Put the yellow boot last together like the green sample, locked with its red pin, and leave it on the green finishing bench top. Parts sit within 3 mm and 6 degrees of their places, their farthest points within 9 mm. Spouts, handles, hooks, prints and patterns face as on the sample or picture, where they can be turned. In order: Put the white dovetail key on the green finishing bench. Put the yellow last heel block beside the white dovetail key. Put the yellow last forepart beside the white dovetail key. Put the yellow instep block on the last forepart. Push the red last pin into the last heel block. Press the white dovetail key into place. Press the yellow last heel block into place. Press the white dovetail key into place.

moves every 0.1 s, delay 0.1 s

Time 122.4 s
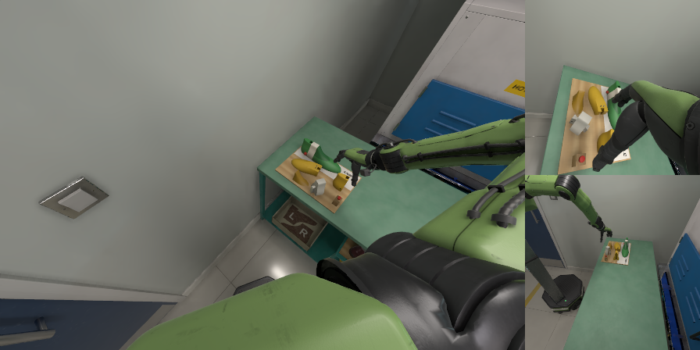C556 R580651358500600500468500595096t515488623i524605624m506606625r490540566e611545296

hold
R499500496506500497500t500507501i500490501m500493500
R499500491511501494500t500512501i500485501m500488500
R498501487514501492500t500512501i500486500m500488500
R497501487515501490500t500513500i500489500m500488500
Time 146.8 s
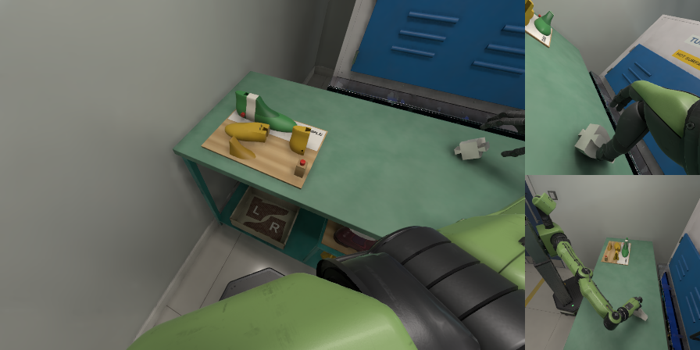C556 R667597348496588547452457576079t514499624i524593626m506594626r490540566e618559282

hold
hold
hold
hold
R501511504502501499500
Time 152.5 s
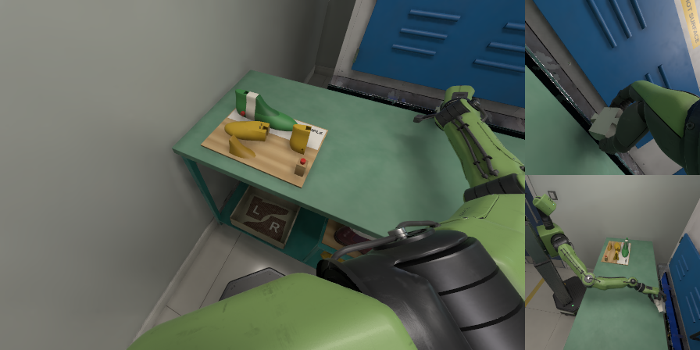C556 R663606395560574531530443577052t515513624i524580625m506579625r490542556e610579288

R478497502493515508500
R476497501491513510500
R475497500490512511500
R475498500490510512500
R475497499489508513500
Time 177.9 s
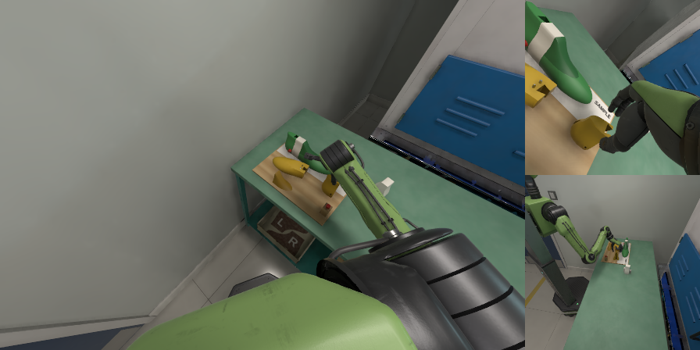C556 R569646348517598488558500581050t515514625i524579625m506579625r490540566e586618273

R502517499501500502500
R501510499
hold
hold
hold
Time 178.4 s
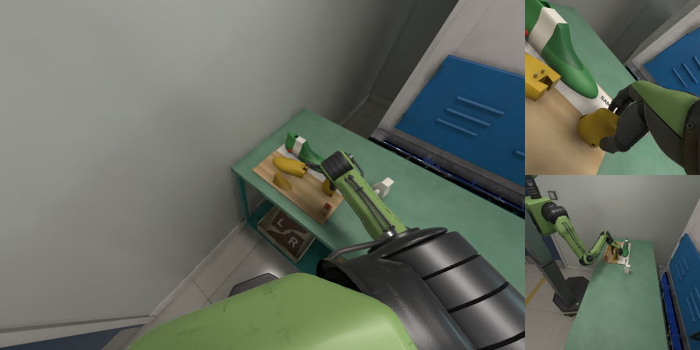C556 R570653347515598489558500582050t515514625i524579625m506579625r490540566e587619269

Rt500505500i500495500m500496500
hold
Rt500505500i500495500m500496500
Rt500504500i500495500m501496500
Rt500504500i500495500m501496500
Rt500504500i500495500m500496500
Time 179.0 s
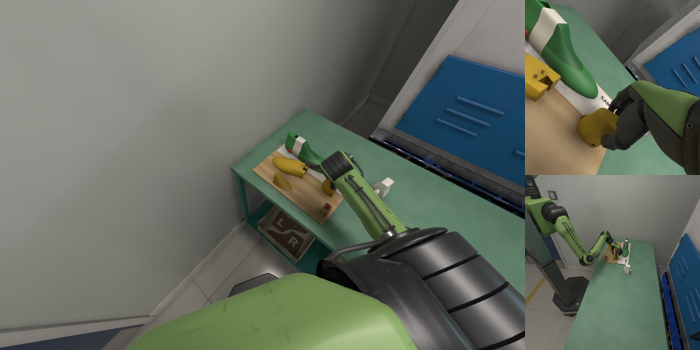C556 R570653347515598489558500582039t515520625i524573625m506574625r490540566e587619269

Rt500505500i500495500m500496500
Rt500505500i500495500m500496500
Rt500505500i500495500m500496500
Rt500500499i499500500m500496501
Rt501508498i499496499m500498499
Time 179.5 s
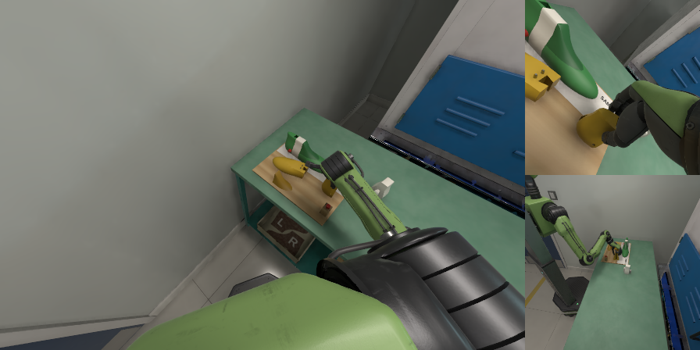C556 R570653347515598489558500582028t515524625i524567626m507569625r490540566e587619269

Rt502523493i498490497m499492497r500500498
Rt504536486i498483494m499486493r500500497
Rt504538484i498481493m499484493
Ri498480493m499483493r500500497
Rt504536485r500500497
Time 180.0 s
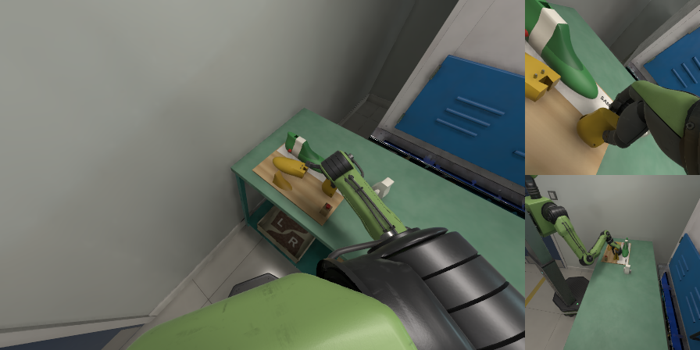C556 R570653347515598490558500582024t515527624i524566625m506567625r490540563e587619269

hold
Rr500500497
hold
R500498500
R500493500r500501498e500493500
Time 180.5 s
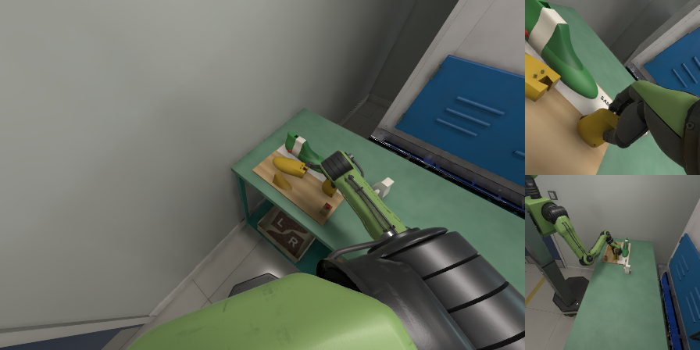C556 R570653347515598489558500582024t514527624i524565625m505567625r490540559e587619269

R500485501e500484500
R499477500e500478500
R499471500r500501499e501476502
R500470500e501476502
R500473500e501476501
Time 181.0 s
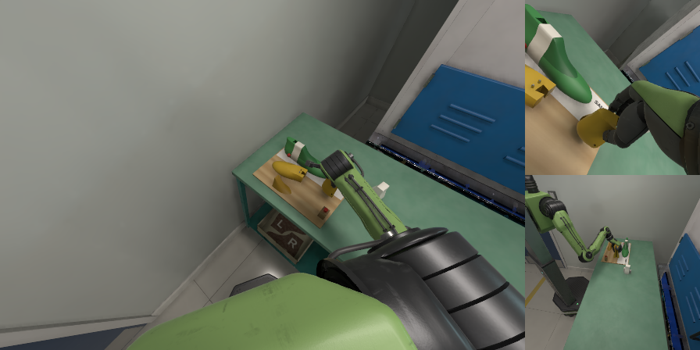C556 R570652347515598490558500582024t514527624i524565625m505567625r490542557e587620269

R500476500r500501499e500477500
R500475500e500477500
R500475500e501476500
R500475499e501476500
R500479499e500477499
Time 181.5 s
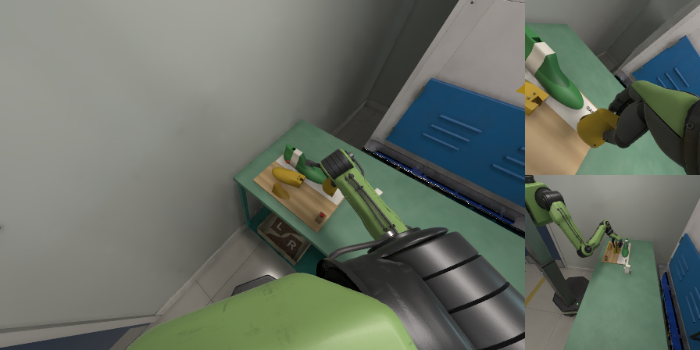C556 R570652347515598490558500581024t514527624i524565625m505567625r490543556e587620269

R500485500e500481498
hold
hold
hold
hold
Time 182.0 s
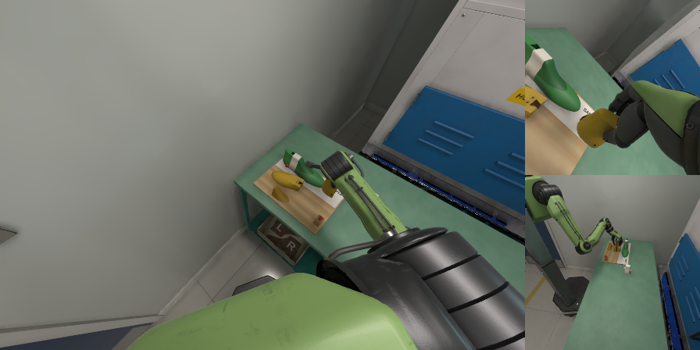C556 R570653347515598489558500582024t514527624i524565625m505567625r490543556e587619269

hold
R505505497503494499500
R510511494505488497500
R515515491506484497500
R515514492506483497500
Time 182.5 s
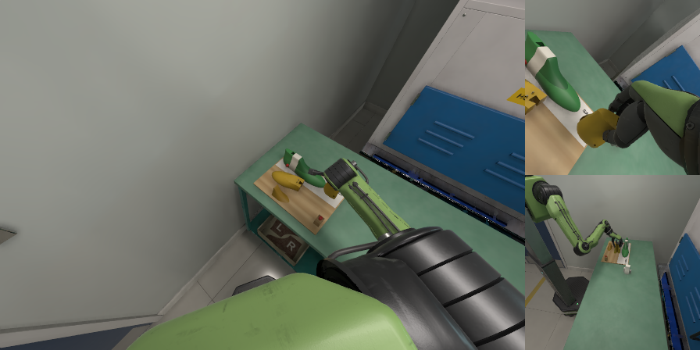C556 R573656346518598495549495587024t514527624i524565625m505567625r490543556e591617264

R515514493505482497500
R515513495504481498500
R516512495503481498500
R518511495502481499500
R518510496501481500500
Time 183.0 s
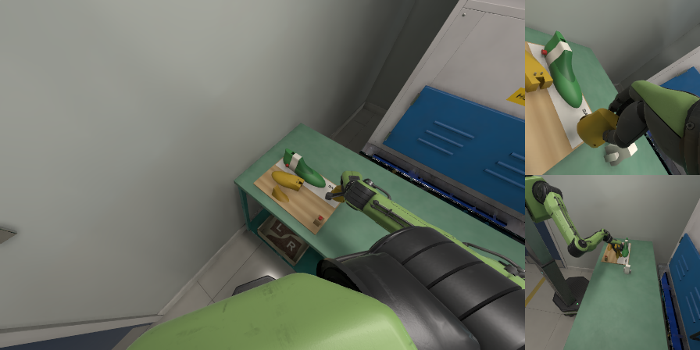C556 R582663343522597509517487598024t514527624i524565625m505567625r490543556e607601256

R517509497499481500500
R516507497498481501500
R516506497497481501500
R516504498496481502500
R516502498495481502500
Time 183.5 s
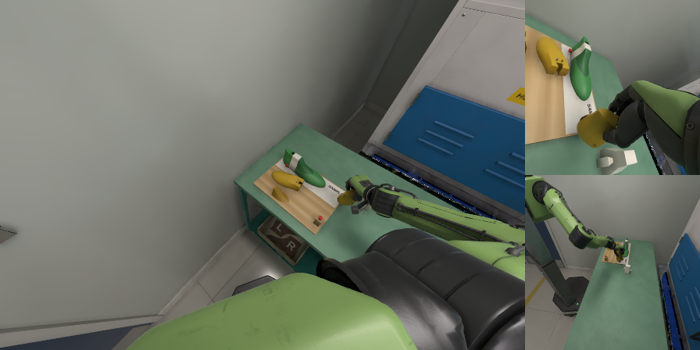C556 R590668342517598514483489598024t514527624i524565625m505567625r490543556e618581260

R516500498494482502500
R516499498494482502500
R517498499494482502500
R519497498494482501500
R519496498495483500500
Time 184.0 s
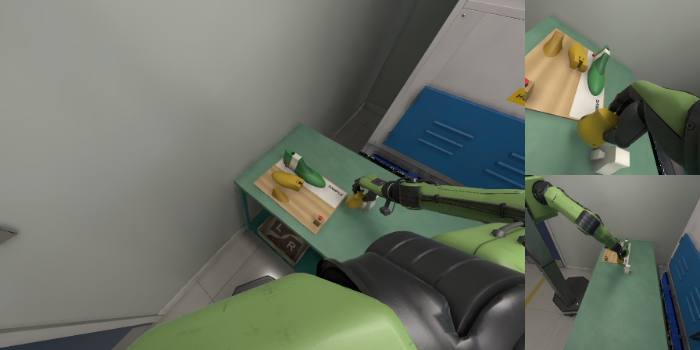C556 R599668341510599508453498588024t514527624i524565625m505567625r490543556e620565272

R519495498497485500500
R518496498499488500500
R517497497500490499500
R510498498
R504498499500498500500
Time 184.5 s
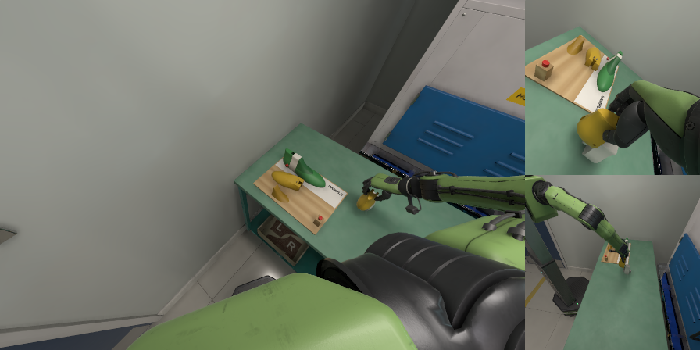C556 R609666340509599506434501575024t514527624i524565625m505567625r490543556e620560277

hold
hold
R500502500502503499500
R500505500503506498500
R500505500503507498500
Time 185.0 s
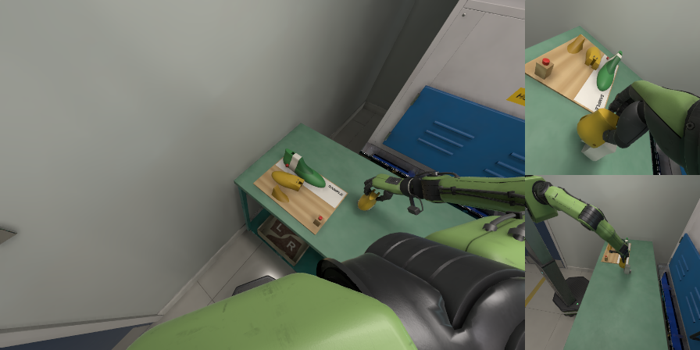C556 R609667340510599508435501576024t514527624i524565625m505567625r490543556e620560276

R501504500502506498500t505536485i496480493m500483493
hold
R499501500501502499500
hold
R499499500500500500500
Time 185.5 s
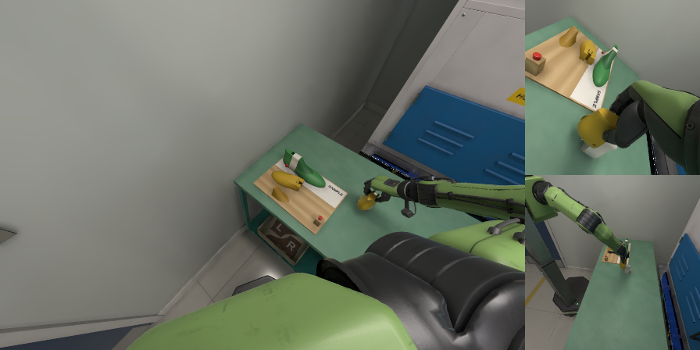C556 R609669340513599509441500581024t515527624i522566625m506566625r490543556e620563273

hold
hold
R500500500
R500504500e500505500
R500510500e500511500
R500515500e500515500
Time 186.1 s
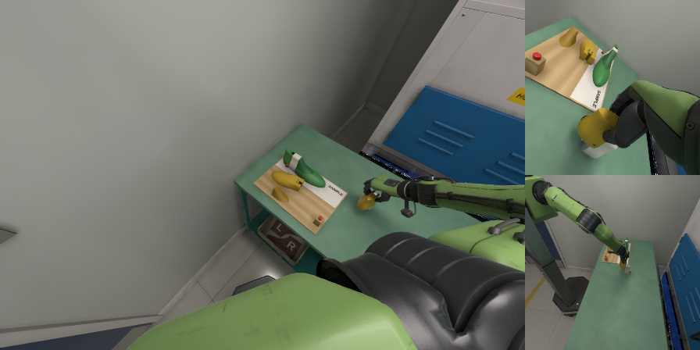C556 R610668340513599509441500580024t515527624i522566625m506566625r490543556e620563273

R500512501e500513500
hold
hold
R499499499
hold
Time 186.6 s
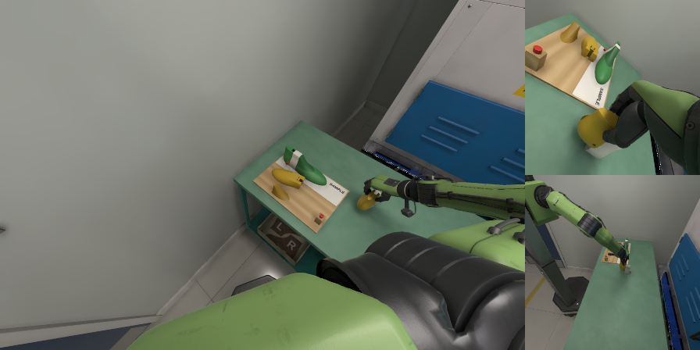C556 R610668340513599509441500580024t515527624i522566625m506566625r490543556e620563274

hold
Rt503536485m500484493
R500501500
R500507500e500508500
R500515500e500516500
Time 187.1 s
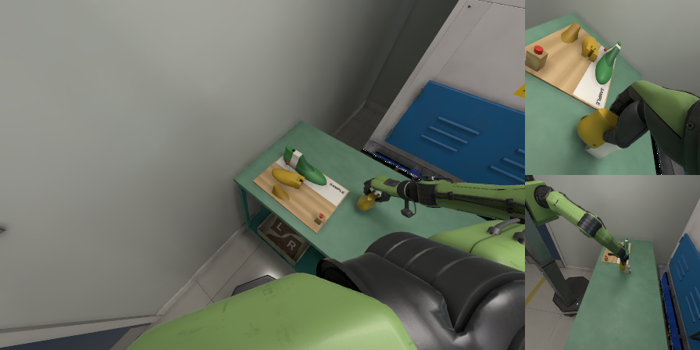C556 R610668340513599509440500580024t514527624i522565625m506567625r490543556e620563274

R500522500e500522498
R500524501e500524499
R500520501e500520501
R500511500e500512501
Rt506538484i499482493
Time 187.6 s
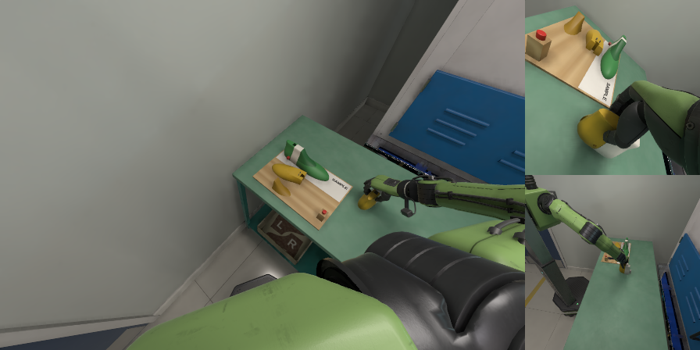C556 R609668341513599510441500580024t513526624i522564625m506566624r490543556e620563274

hold
R501504499
hold
Rt505535487i498484495m499487495
Rt502516496i499493498m499494498
Rt500499500i500501500m500501500
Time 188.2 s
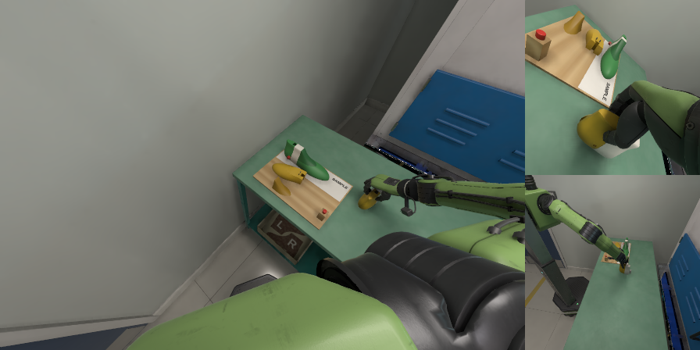C556 R610668341513599509441500580024t513526624i523564625m506566624r490543556e621563275

Rt500498500i500502500m500502500
Rt500498500i500503500m501503500
Rt501497500i500504500m500503500
Rt501491499i500510500m500510500r500499503
Rt502490500i500511500m500512501r500498506
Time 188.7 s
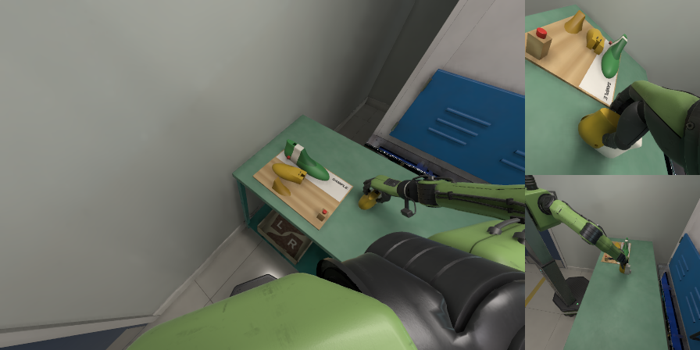C556 R609668340513599509441500580033t513521624i523569625m507570624r490543556e620563274

Rt501494500i501507500m500508501r500497507
Rt501499500m500501500r500498506
Rm500499500r500500505
Rr500500503
Ri500501500
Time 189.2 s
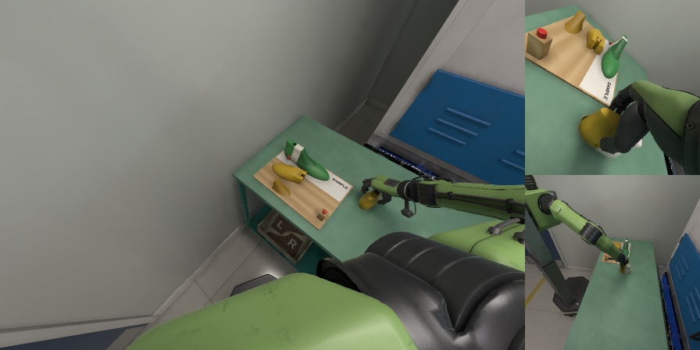C556 R610668340513599509441500580049t515514624i524578625m507579625r490540565e620563274

hold
hold
R497499496498496502500
R494498492496491505500
R492495488494488507500
R491492487494486508500
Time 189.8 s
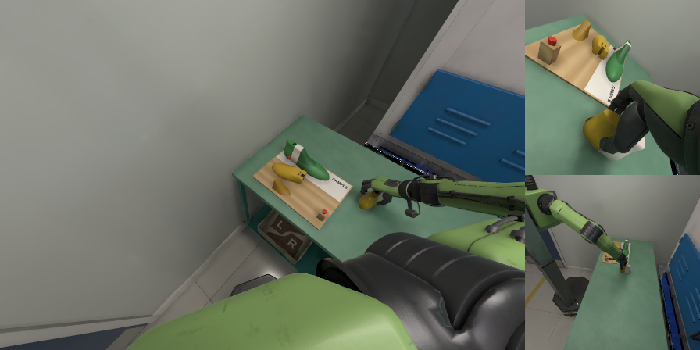C556 R607667337506600506433500574049t515514624i524579625m507579625r490540566e620561276

R491489487493485508500
R491487488493484508500
R490483490493484509500
R490480493493484509500
R490475498493484508500
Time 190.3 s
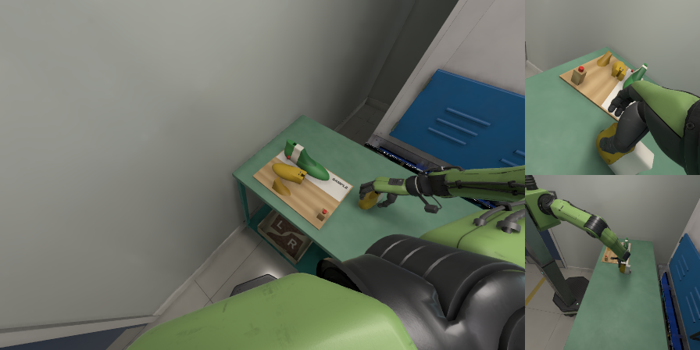C556 R603661332493600495416497555049t515514624i524579625m507579625r490540566e618557282

R489470504494484508500
R487464513496484508500
R484460520499484507500
R482458527502485505500
R480459530504486503500
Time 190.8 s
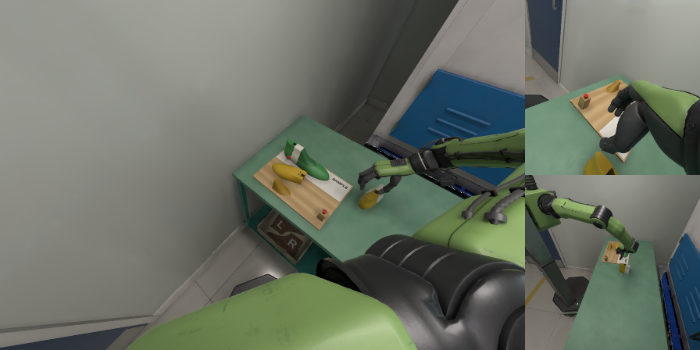C556 R596644337483597485405488529049t515514624i524579625m507579625r490540566e613549293

R479459531505488502500
R477459530506489502500
R475459528507488501500
R473460524508486501500
R471461518507485501500
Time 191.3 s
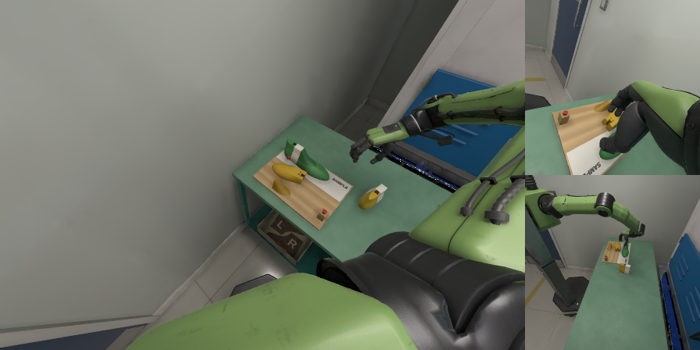C556 R584623353483598491401484505049t515514624i524579625m507579625r490540566e606538303

R471462512506483502500
R474468505505482501500
R477475500503482501500
R483482496501483501500
R488488494500485501500
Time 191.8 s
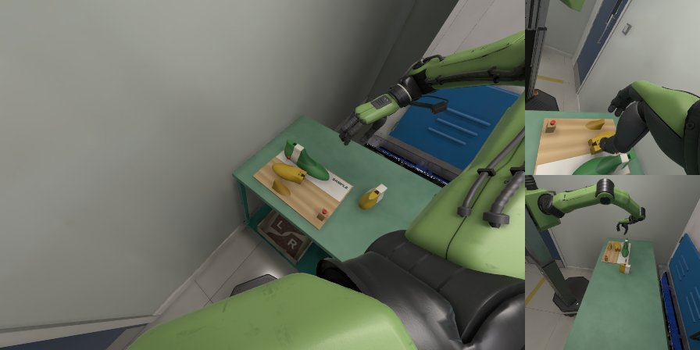C556 R571606357484598495405483474049t515514624i524579625m507579625r490540566e597527309

R494494496500491501500
R498498498
hold
R501500499500500500500
B500500501
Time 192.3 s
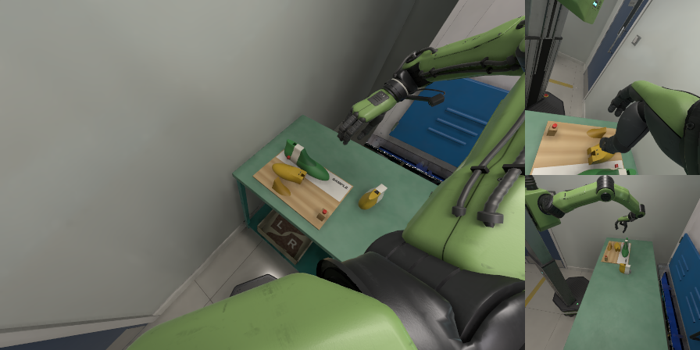C556 R569604355483598493409482463049t515514624i524579625m507579625r490540566e593524311

B500500510
B500500526
R498500500 B500500545
B500500559
B500500567
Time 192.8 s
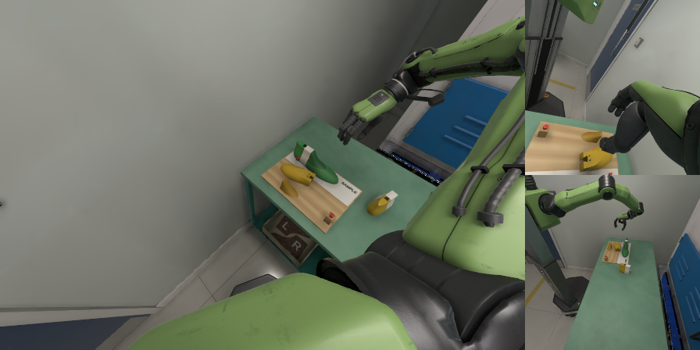C556 R568604355483598493409482463049t515514624i524579625m507579625r490540566e595524309

B500500567
B500500560
B500500548
B500500531
B500500513
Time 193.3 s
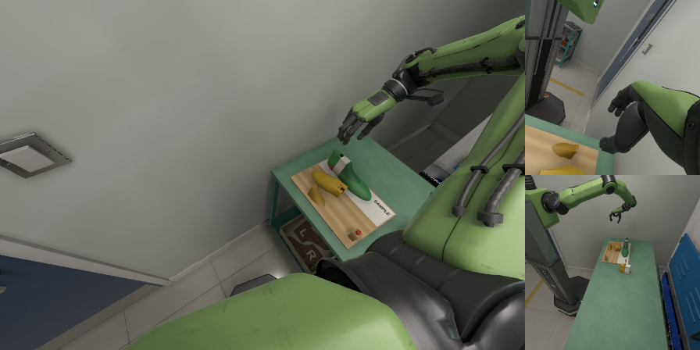C556 R568604355483598493409482463049t515514624i524579625m507579625r490540566e595524310

R502500499
hold
hold
hold
hold
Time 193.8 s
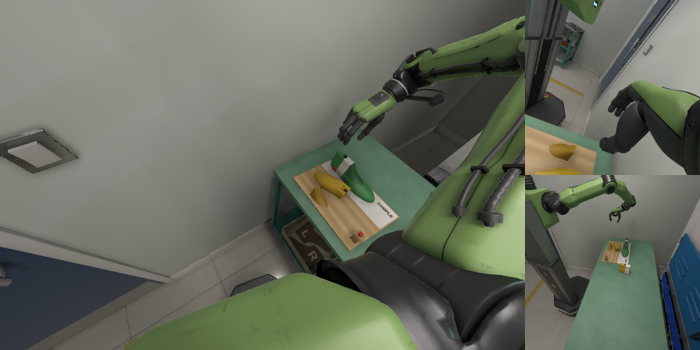C556 R569604355483598493409482463049t515514624i524579625m507579625r490540566e593524311

hold
R500503500e500503500
R500508500e500508500
R500514500e500514500
R500518500e500519500
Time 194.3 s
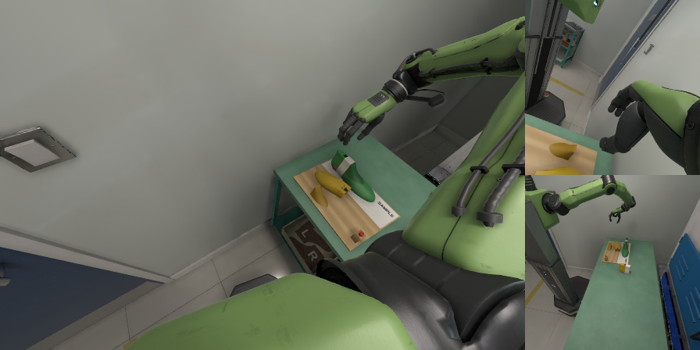C556 R569604355483598493409482463049t515514624i524579625m507579625r490540566e593524311

R500523500e500522500
R500527500e500524501
R499528500e500525501
R499525500e500524500
R500524501e500523500
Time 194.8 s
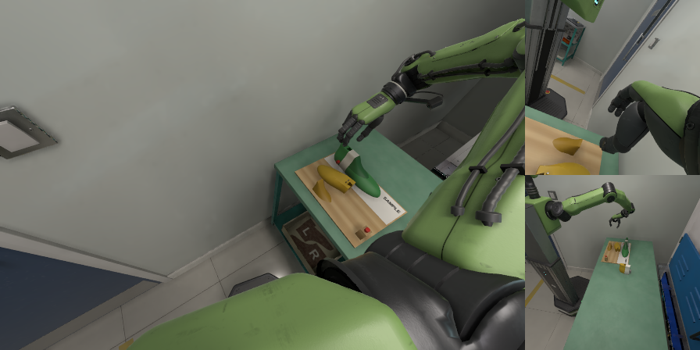C556 R569606355484598493409482463049t515514624i524579625m507579625r490540566e593524311

R500523501e500523500
R500524500e500523500
R499524500e500523500
R500524500e500523500
R500523501e500523500
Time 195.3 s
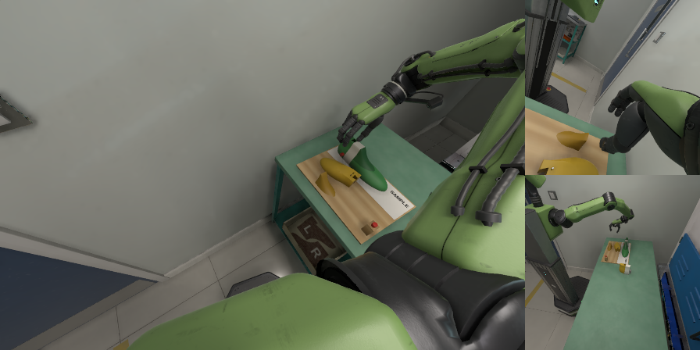C556 R569606355484598493409482463049t515514624i524579625m507579625r490540566e593524311

R500522501e500523500
R499523500e500523500
R499524500e500523500
R500525500e500524500
R500524501e500524500
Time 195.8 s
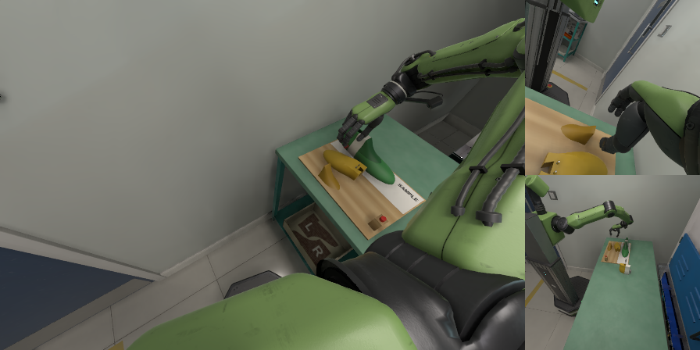C556 R569605355484598493409482463049t515514624i524579625m507579625r490540566e594524311

R500523501e500523500
R500523500e500523500
R500522500e500523500
R500518500e500522499
R499512500e500515499
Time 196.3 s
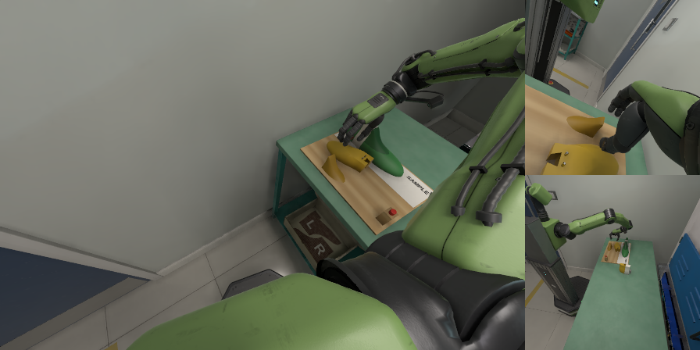C556 R569605355483598493409482463049t515514624i524579625m507579625r490540566e594524311

R499506500e500508500
hold
hold
hold
hold
R499500497500494500500t500496500i500505500m500504500
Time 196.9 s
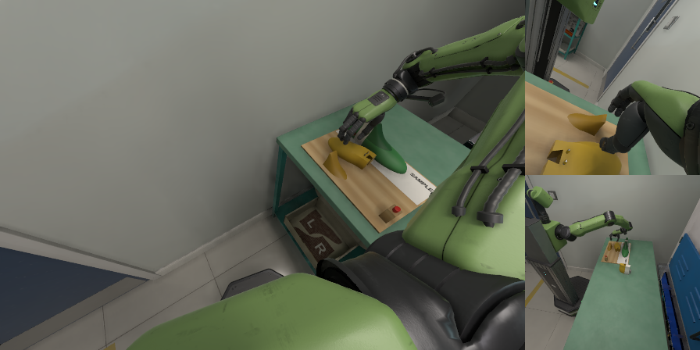C556 R569604356483598493409482463049t515514624i524579625m507579625r490540566e593524311

R500500496500488501500t500487500i500513500m500513500
R505504500502484500500t500482500i500518500m500518500
R512510505505484500500
R520514511507488499500t500492500
R523514514509492498500
